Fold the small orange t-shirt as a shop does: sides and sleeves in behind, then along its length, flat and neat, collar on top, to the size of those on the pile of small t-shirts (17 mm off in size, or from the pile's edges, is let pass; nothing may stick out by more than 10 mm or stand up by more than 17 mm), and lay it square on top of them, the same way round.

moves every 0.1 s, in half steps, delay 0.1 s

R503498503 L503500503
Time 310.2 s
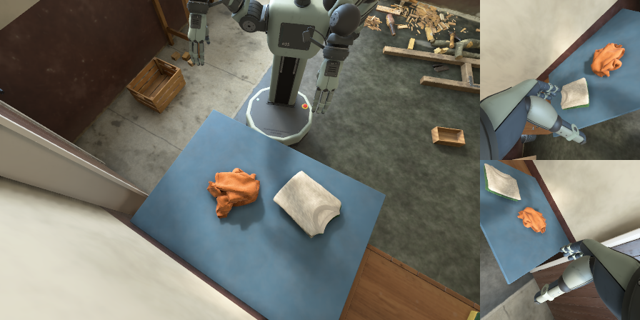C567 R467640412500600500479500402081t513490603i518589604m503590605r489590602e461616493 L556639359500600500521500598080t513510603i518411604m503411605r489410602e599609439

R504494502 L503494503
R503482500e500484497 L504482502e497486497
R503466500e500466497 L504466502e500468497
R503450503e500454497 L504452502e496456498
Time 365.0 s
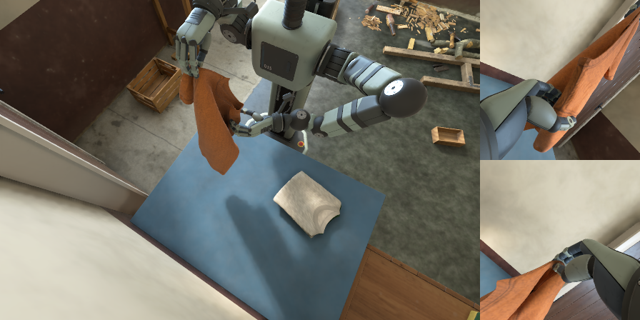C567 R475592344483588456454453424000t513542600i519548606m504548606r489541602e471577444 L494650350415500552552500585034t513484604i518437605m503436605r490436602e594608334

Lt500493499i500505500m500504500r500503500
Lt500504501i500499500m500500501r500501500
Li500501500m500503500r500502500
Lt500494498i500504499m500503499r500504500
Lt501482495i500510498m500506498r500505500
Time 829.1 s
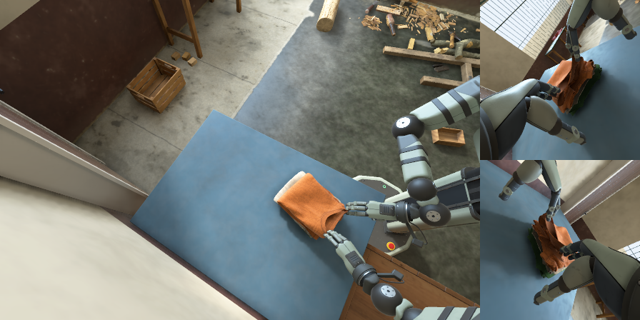C567 R600700279478597505405477522081t513489603i518588604m503590605r489590602e639669346 L576700253490597520542523412080t512511603i517413605m504411605r489410602e615599220

L503496500
R503498503 L501498502
hold
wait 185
R504504502500500503500 L503502500501500502500
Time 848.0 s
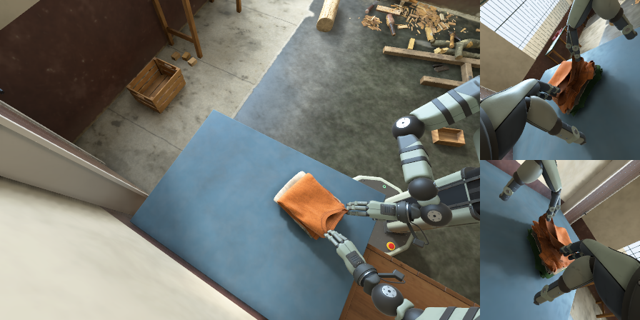C567 R600700279478597505405477522081t513489603i518588604m503590605r489590602e639669346 L576700253490597520542523412080t512511603i517413605m504411605r489410602e615598221

R504510502501498504500 L504508499504500502500
R504516502501498504500 L506516498505500503500
R506518501502498506500 L504518499505500503500
R506520501501498507500 L504520499505500503500
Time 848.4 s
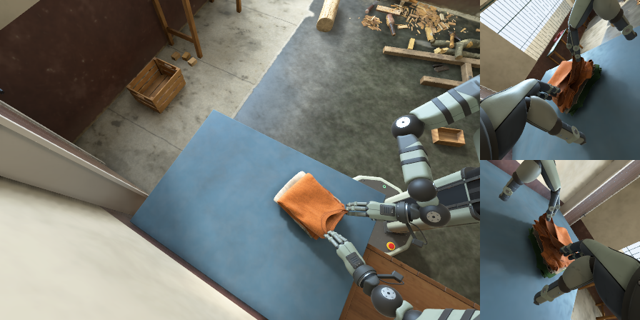C567 R600702279475597506406475521081t513489603i518588604m503590605r489590602e639669347 L577702253489597523542526413080t512511603i517413605m504411605r489410602e615601219

R508520501501498507500 L504520499505500503500
R507522502499498506500 L506520498505500503500
R507520502501498504500 L504520499505500503500
R504516502501498504500 L504516499504500502500
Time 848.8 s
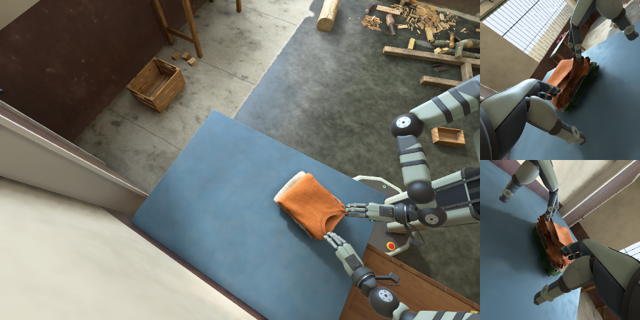C567 R601707279471595506406470519081t513489603i518588604m503590605r489590602e637667347 L577707252487595527541530414080t512511603i517413605m504411605r489410602e615607217

R504512502501498504500 L504512499504500502500
R504506502501500504500 L503506500504500502500
hold
hold
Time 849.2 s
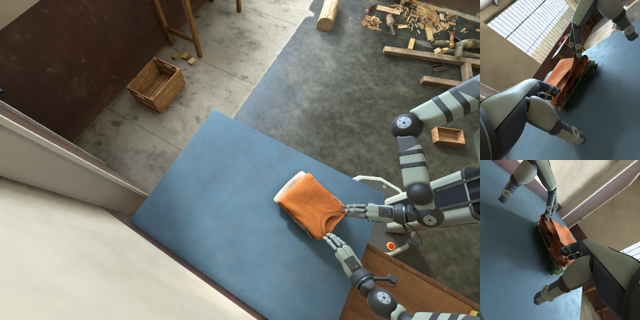C567 R602709279468595506407467518081t513489603i518588604m503590605r489590602e637666347 L577709252486594530541533415080t512511603i517413605m504411605r489410602e615612215

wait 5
Li501498499r500511501
Li502498499m501500500r501538494
Lr502553470
Li502497499m501500500r502541456
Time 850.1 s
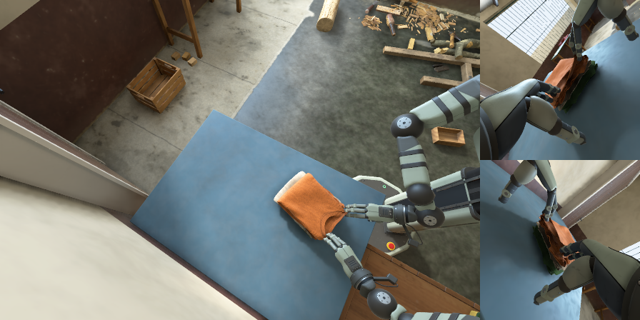C567 R602709279468595507407467518081t513489603i518588604m503590605r489590602e637666346 L577709252486594530541533415080t512511603i518414605m504411605r489426603e615612215

Lr502518464
Lr501503483
Lr501501494
Lr500499496
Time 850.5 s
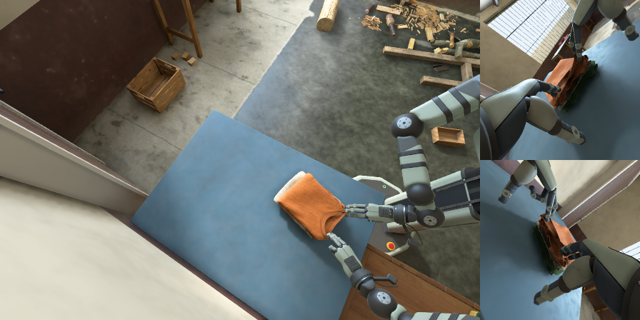C567 R602709279468595507407467518081t513489603i518588604m503590605r489590602e637666346 L577709252486594530541533415080t512511603i520413605m505411605r492467560e615612215

hold
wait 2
Ri499501500m500492500r500497501
Ri497501499m500471494r500478500
Ri496500499m501454476r501450483
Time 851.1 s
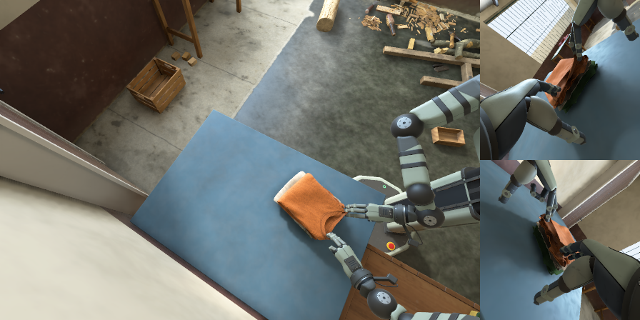C567 R602709279468595507407467518081t513489603i517589604m503588605r489590602e637666346 L577709252486594530541533415080t512511603i520412605m505411605r492466556e615612215

Rm502459464r502450461
Rm503478468r503470456
Ri499501500r502492471
Rm500498494r500501490
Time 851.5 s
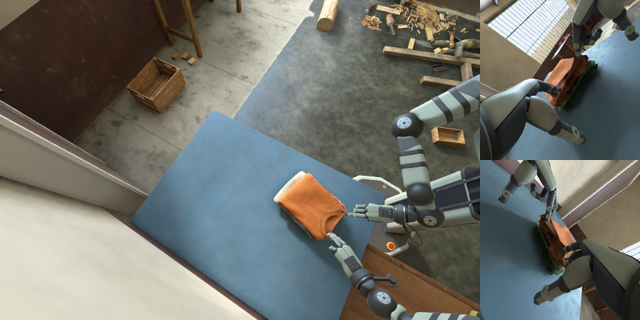C567 R602709279468595507407467518063t513489603i514588604m505540576r491536575e637666346 L577709252486594530541533415080t512511603i520412605m505411605r492466556e615612215

Rm500499495r500500496
hold
hold
hold
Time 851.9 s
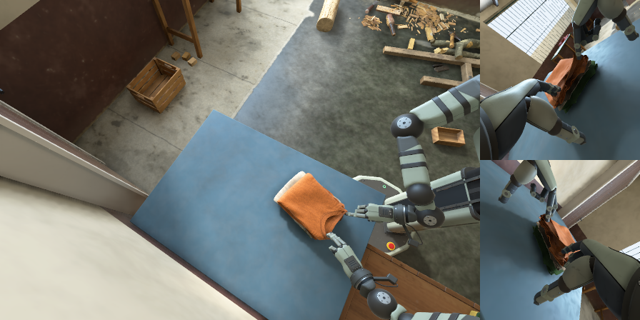C567 R602709279468595507407467518062t513489603i513590604m505537563r492534556e637666346 L577709252486594530541533415080t512511603i520412605m505411605r492466556e615612215

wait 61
R501494502 L504492502
R501488502 L504486505
R501482502 L504480505
R500480500 L504480502
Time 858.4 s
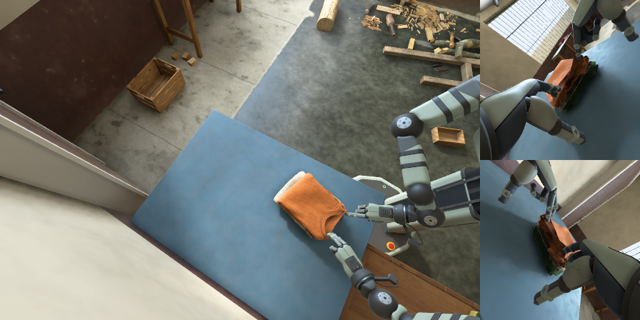C567 R601708279468595507407467518061t513489603i513589604m505536562r492534555e637666346 L577708252486594530541533415080t512511603i520412605m505411605r492466556e616611215

R502480499 L504480502
R502484499 L504484502
R503490500 L503490503
hold
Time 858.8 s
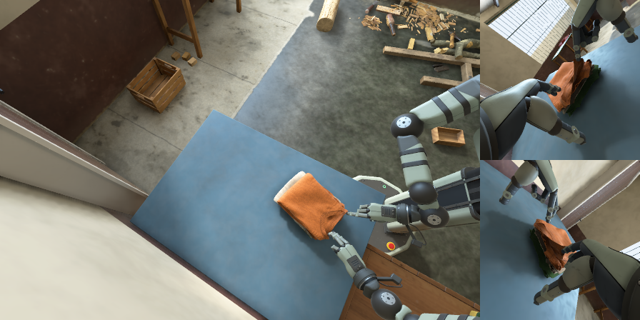C567 R601705278468595506407467518061t513489603i513589604m505536562r492534555e637666346 L578705252486594530541533415080t512511603i520412605m505411605r492466556e616608215

hold
hold
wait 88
R491492505499490496500
R481488508499482493500
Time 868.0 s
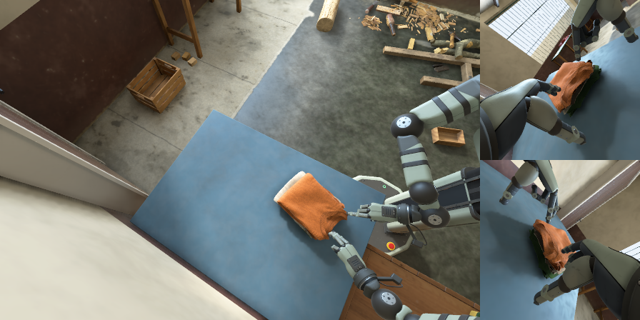C567 R601704278468594507407467518061t513489603i513589604m505536562r492534555e637666346 L578704253486594530541533415080t512511603i520412605m505411605r492466556e616607215

R472482513501478492500
R467480514501478492500
R462476513500478490500
R459476513500478490500
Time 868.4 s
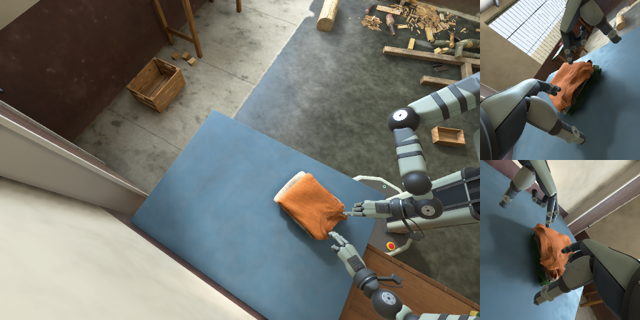C567 R596701280473596503404473505061t513489603i513589604m505536562r492534555e635666353 L578704253486594530541533415080t512511603i520412605m505411605r492466556e616607215

R459476513499478493500
R456476515499478493500
R454476516501478492500
R455480518500480490500
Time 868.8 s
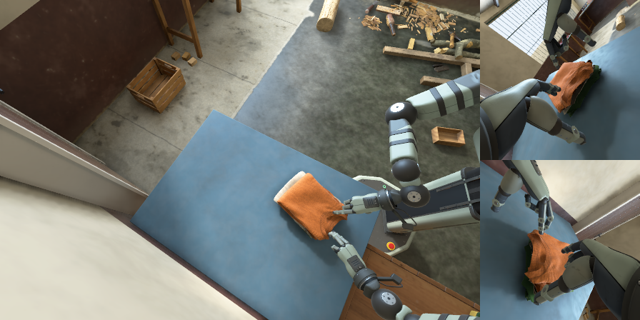C567 R587696282479598499403479489061t513489603i513589604m505536562r492534555e634665358 L578704252486594530541533415080t512511603i520412605m505411605r492466556e616607215

R459486515500480490500
R461490516501478492500
R464494516501478494500
R465498518502480496500
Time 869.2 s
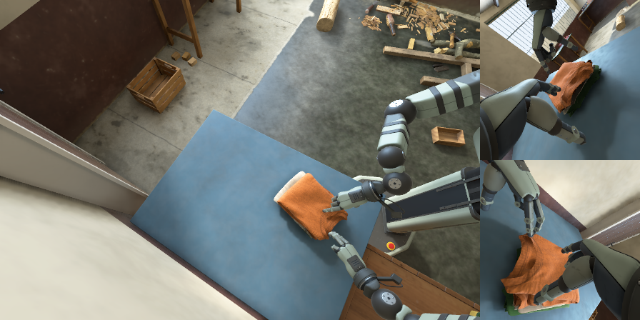C567 R578694285486599497404486474061t513489603i513589604m505536562r492534555e633665359 L578704253486594530541533415080t512511603i520412605m505411605r492466556e616607215

R465502518502482496500
R464504519502482496500
R464506519502480496500
R467508519503480495500
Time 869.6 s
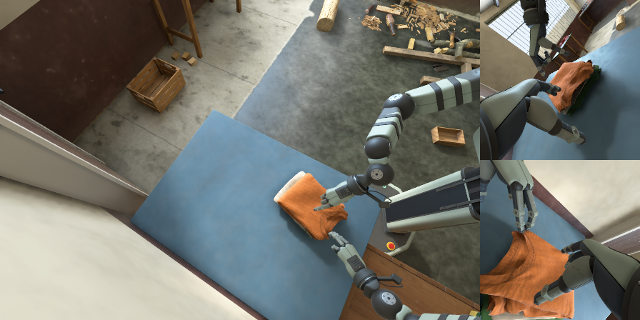C567 R570694289490599496409489461061t513489603i513589604m505536562r492534555e630660362 L578704253486594530541533415080t512511603i520412605m505411605r492466556e616607215

R467510519503480495500
R467510519502480496500e487480497
R469510519502480496500e489480493
R473510517502482496500
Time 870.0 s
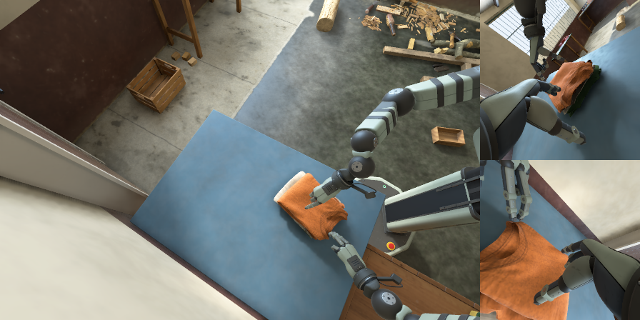C567 R563696292494600497415493448061t513489603i513589604m505536562r492534555e627655363 L578704253486594530541533415080t512511603i520412605m505411605r492466556e616607215

R474508516502482496500
R477506513503480495500 L503498500
R482504512503480495500
R485504510503482497500
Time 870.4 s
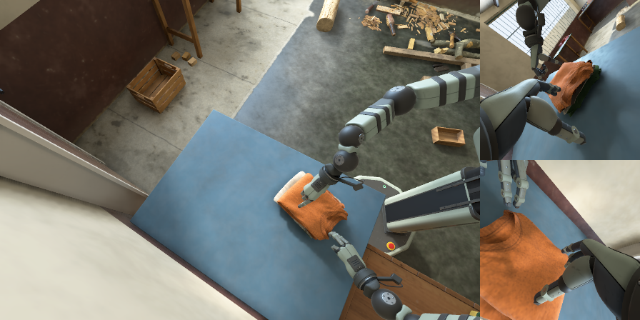C567 R557699295498600498423498436061t513489603i513589604m505536562r492534555e624650361 L578704253486594530541533415080t512511603i520412605m505411605r492466556e616607215

R492502506502488499500
hold
hold
hold
